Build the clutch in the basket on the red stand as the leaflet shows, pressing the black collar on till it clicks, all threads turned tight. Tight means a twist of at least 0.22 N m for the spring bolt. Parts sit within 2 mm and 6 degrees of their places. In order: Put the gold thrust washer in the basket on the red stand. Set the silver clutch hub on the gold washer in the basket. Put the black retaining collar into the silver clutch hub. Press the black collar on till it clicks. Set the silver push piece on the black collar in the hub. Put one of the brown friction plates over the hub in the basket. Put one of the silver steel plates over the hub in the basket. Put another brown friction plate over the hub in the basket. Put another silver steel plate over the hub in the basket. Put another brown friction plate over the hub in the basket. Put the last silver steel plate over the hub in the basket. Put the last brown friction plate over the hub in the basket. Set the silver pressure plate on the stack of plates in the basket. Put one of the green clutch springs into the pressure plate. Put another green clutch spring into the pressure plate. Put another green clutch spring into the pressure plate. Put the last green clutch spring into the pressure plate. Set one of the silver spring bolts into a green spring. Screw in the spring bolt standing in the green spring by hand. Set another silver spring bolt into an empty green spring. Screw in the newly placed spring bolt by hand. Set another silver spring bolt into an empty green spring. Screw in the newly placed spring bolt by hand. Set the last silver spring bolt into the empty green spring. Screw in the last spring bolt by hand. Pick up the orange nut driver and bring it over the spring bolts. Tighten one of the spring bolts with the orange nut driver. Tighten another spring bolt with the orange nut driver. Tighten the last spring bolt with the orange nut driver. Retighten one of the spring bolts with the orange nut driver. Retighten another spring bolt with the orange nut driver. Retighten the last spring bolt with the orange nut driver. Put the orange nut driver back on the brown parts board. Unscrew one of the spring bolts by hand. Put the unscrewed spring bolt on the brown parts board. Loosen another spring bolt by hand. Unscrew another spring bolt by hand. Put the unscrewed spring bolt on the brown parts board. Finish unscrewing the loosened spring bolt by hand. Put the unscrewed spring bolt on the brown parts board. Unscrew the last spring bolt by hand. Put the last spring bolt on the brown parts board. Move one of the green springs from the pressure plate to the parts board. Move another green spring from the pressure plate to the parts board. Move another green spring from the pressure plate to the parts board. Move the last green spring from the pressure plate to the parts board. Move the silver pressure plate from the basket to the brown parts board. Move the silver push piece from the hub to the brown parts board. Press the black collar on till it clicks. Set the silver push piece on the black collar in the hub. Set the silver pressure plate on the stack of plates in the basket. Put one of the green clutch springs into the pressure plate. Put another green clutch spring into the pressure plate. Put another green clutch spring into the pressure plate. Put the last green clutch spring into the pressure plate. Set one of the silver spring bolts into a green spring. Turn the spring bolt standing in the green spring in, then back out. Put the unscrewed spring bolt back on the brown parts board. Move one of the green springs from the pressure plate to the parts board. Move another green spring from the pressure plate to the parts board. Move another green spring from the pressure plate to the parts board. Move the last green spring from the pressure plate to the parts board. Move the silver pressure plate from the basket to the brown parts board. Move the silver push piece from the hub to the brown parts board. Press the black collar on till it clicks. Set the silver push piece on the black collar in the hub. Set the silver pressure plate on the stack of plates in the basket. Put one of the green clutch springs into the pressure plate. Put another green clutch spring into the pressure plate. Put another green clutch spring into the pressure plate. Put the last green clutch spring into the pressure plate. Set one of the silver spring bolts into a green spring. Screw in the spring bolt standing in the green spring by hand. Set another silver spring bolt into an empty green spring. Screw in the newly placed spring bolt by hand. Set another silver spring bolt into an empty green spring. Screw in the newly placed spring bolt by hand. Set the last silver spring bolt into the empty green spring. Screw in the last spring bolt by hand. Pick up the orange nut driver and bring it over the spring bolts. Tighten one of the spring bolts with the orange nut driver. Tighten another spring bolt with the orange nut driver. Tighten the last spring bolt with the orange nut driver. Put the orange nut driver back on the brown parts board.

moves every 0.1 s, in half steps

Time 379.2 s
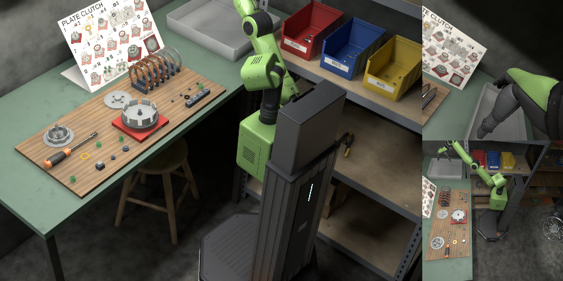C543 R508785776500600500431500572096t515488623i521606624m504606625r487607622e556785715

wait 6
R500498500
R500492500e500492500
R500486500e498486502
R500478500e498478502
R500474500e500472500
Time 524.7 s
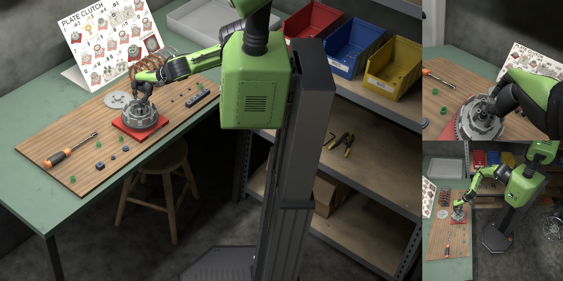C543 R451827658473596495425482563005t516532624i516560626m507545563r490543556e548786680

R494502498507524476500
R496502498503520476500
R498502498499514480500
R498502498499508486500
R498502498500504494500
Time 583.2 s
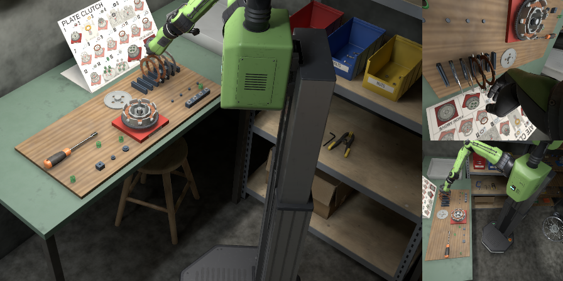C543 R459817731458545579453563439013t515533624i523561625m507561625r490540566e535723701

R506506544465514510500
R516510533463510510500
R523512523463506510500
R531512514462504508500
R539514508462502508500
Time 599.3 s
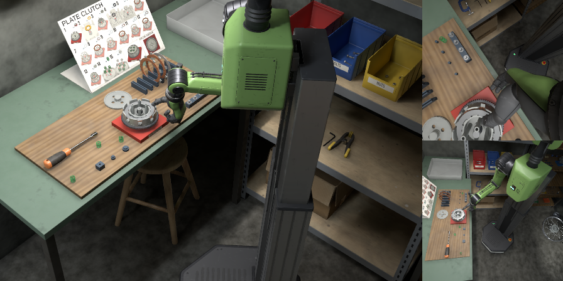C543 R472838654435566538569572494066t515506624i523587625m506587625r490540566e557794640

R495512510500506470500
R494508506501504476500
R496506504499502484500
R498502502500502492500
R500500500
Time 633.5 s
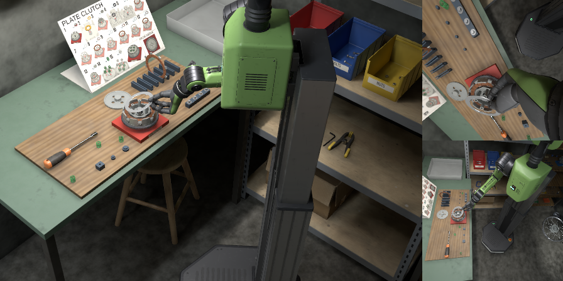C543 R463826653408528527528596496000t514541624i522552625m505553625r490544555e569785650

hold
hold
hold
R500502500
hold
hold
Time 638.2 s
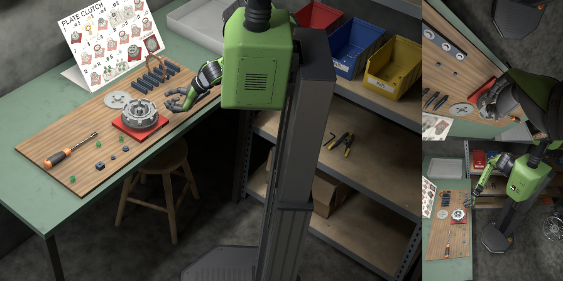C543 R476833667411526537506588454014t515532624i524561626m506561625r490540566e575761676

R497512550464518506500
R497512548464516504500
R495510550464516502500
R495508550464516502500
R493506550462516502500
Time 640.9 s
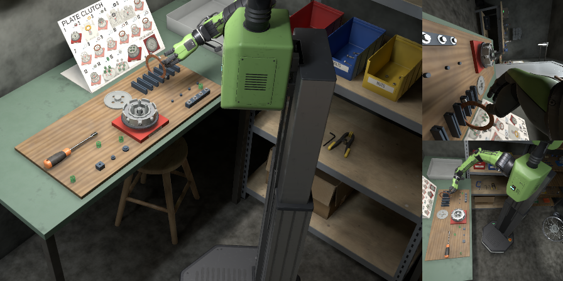C543 R473829717429565526457489410014t515532624i524561626m506561625r490540566e553747693

R486510507506510496500
R486510507506512496500
R488510507506512496500
R488510505506510496500
R490508503504510498500
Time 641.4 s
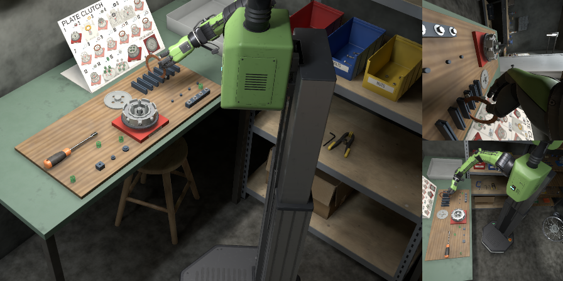C543 R470831719435567536448495414014t515532624i524561626m506561625r490540566e553747693

R492508504504510498500
R492508504504510498500
R494506502504508498500
R494506502502506498500
hold
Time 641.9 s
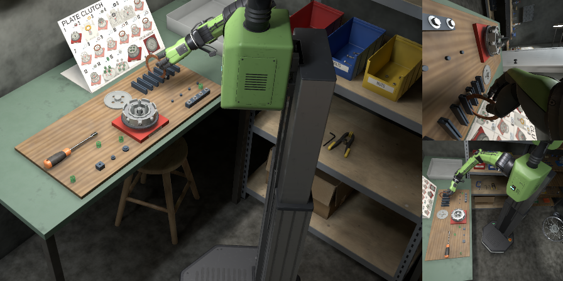C543 R468833720439567542442498419014t515532624i524561626m506561625r490540566e553749692

R498500500500502500500
R500500500
Rt500505500i500494500m500495500
hold
Ri500494500m500495500
Rt500504500i500494500m500495500
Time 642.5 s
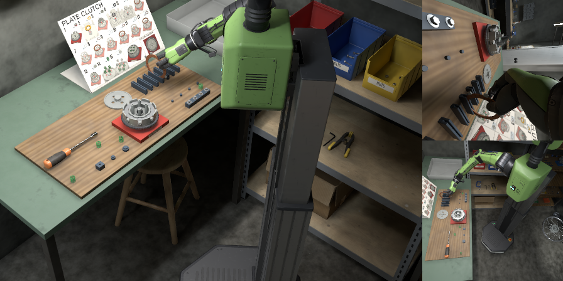C543 R468834720439567543441498419004t515537624i524556626m506556625r490540566e553749692

Rt500504500i500495500m500495500
Rt500504500i499497499m500495500
Rt501506498i498495498m500497498r500500499
Rt502515494i497492496m499495496r500500497
Rt503521490i497489495m499492494
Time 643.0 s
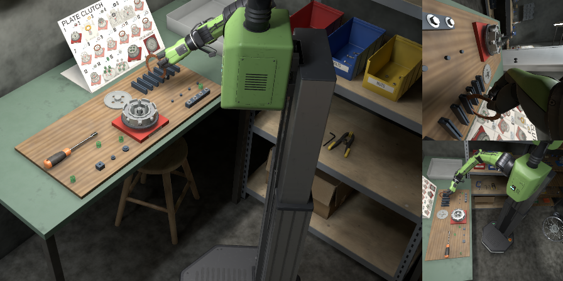C543 R468834720439567543441498419000t515539624i523553626m506552625r490540565e553749692

Rt502520491r500500497
R500496500500500498500i498488496m499491496r500500497
R498492502498502496500
R496488502496502492500i497488495r500500497
R496488502493504490500
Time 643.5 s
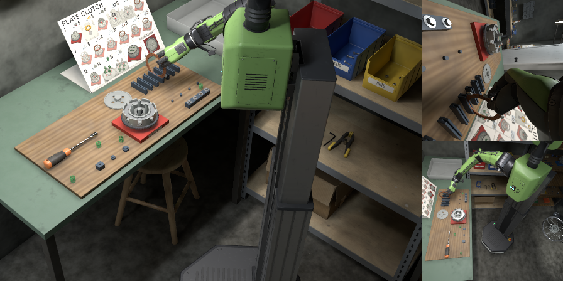C543 R468832720441569542441499420000t515539624i524552626m505552625r490540560e552747693

R496486502493504490500t502520492r500501497
R496486504494504492500
R496486502494504492500
R496488500495504490500r500501499
R496488500495504490500
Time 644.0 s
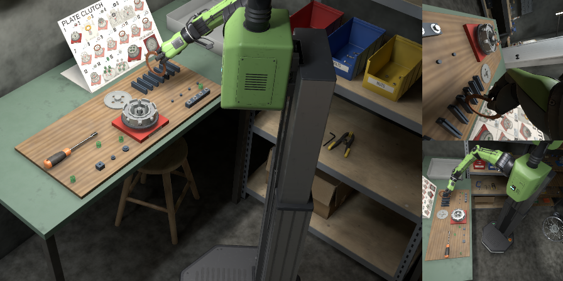C543 R467829721449576540438499422000t514539624i523552625m505552625r490541557e549740696

R494486500493504490500
R492478502491502488500i498489496r500501499
R488468507489500485500
R488462509485500483500
R491460511483500483500
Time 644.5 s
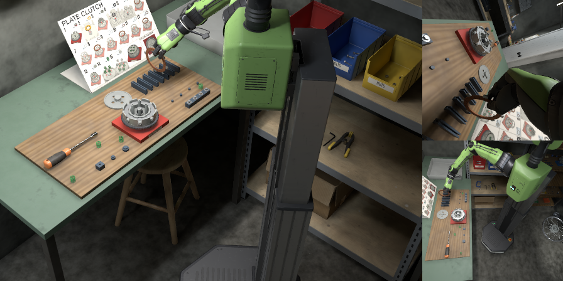C543 R465823722459585534436500423000t514539624i524551626m505552625r490543556e542730700

R492462508485498483500
R494464504487498481500
R498474498493490486500
R504488496504480498500
R510502493510470507500
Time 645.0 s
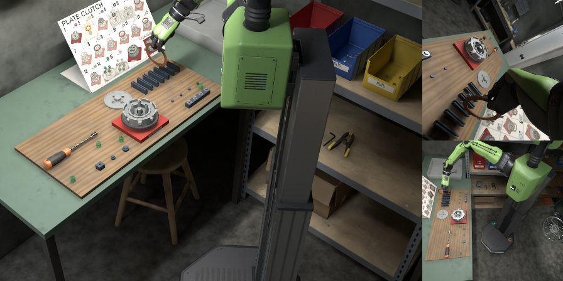C543 R465817722467591524442501418000t514539624i524551626m505552625r490543556e533721701

R514506493515466513500
R516508491515466515500
R515508489517468515500
R513510487517470517500
R513512485517470517500
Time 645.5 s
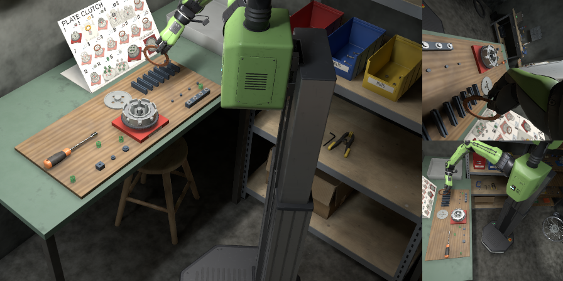C543 R468818720448582524468507406000t514539624i524551626m505552625r490543556e536723701

R513514485517470519500
R515516483519470519500
R513518481519472519500
R513518477521474521500
R511518475521474521500
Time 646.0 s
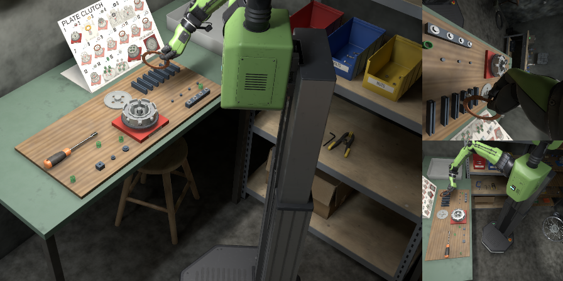C543 R470822716429568521490520403000t514539624i524551626m505552625r490543556e541728700

R511518473523476521500
R509520473525478521500
R506522470525478521500
R504520468527480521500
R504522464529482520500
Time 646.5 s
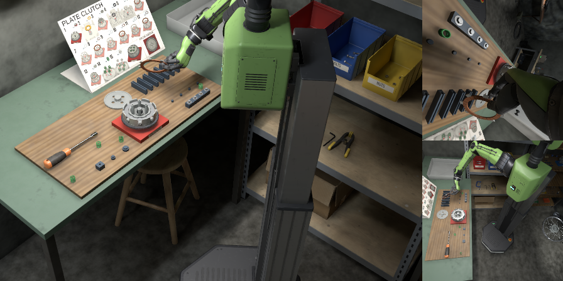C543 R472827708414549518504541409000t514539624i524551626m505552625r490543556e548734698

R502522462531482518500
R502520458531484518500
R500518456531486516500
R497518454533486516500
R495514450535488514500
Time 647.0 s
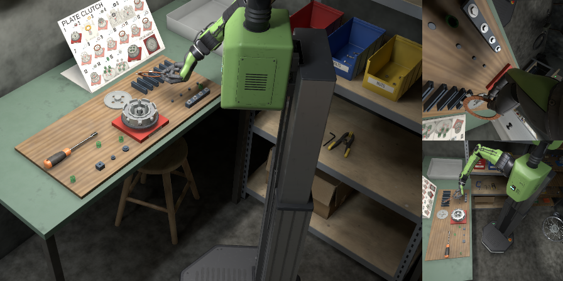C543 R471831698406529517507565425000t514539624i524551626m505552625r490543556e556741695

R495512446537490512500
R493508442537490510500
R491504440539492508500
R487500439538494506500
R486496435538496502500
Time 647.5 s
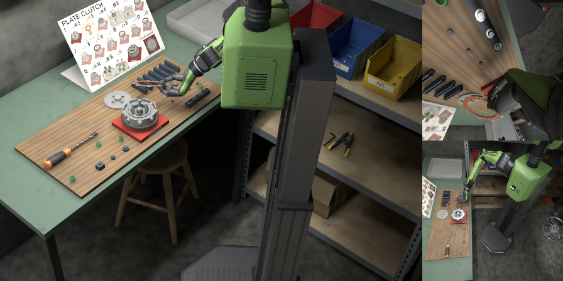C543 R469833683403515517505587451000t514539624i524551626m505552625r490543556e565750688

R484488433538498500500
R482484429540500496500
R480480429540502492500
R480478427537504488500
R480480431533502482500
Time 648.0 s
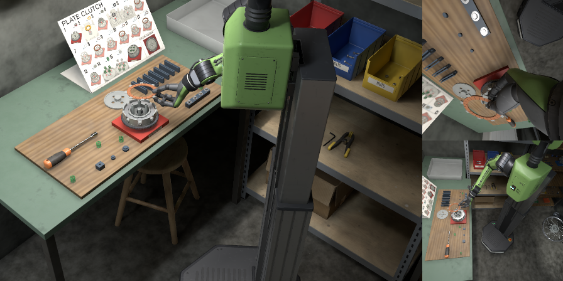C543 R464828665403513522509598484000t514539624i524551626m505552625r490543556e572769671

R484488437527502476500
R491494450519500475500
R498496466509498481500
R503498482503498490500
R504500494502500496500
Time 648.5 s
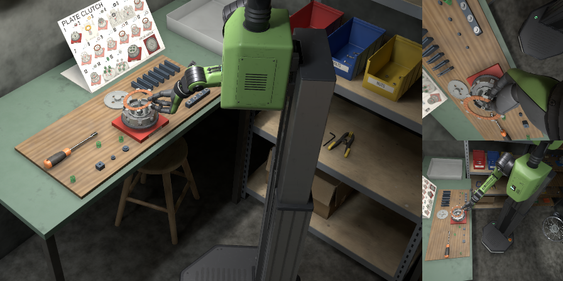C543 R463827654406525525525597498000t514539624i524551626m505552625r490543556e570783653

hold
R500500500
R500500498500500500500
Rt501521491i497489495r500501500
R500500500
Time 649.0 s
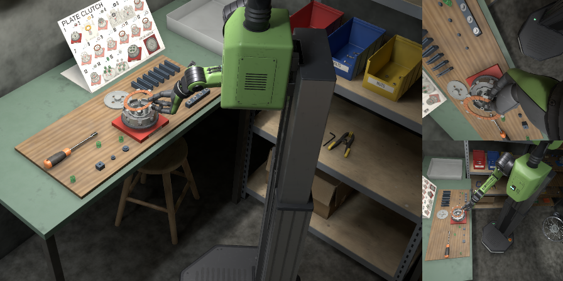C543 R463827654407526524526596498000t514539624i524551626m505552625r490543556e570783652

hold
hold
R498508500500502498500
R496516500500504494500
R496522498500504494500t503520492
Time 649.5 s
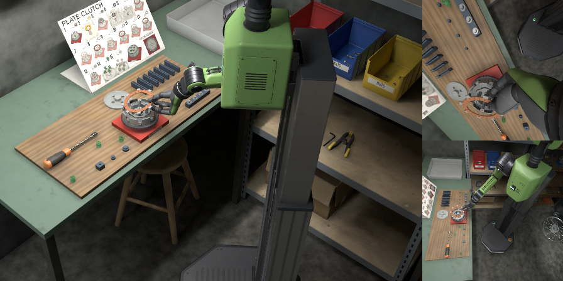C543 R463829654407528526528596498000t513539624i524550625m505552625r490544556e569785651

R498522498500502494500
R500520500
R500514500
R500508500
Rt502516494i497493497m500494497
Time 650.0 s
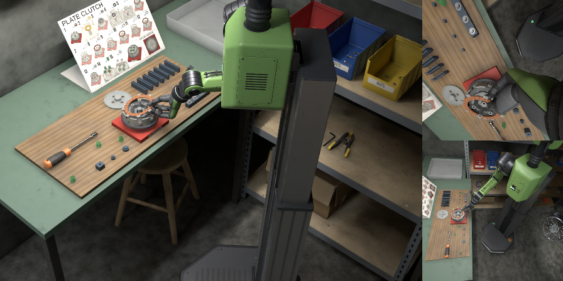C543 R462832654408530526530595497000t514538624i524550625m505551625r490544556e568787648

Rt500506498i499498499m500499499
Rt499500500i500501500m500502501
Rt500499500i501502500m500504501
Rt500498500i500503500m500506501
Rt500498499i500503500m500507501
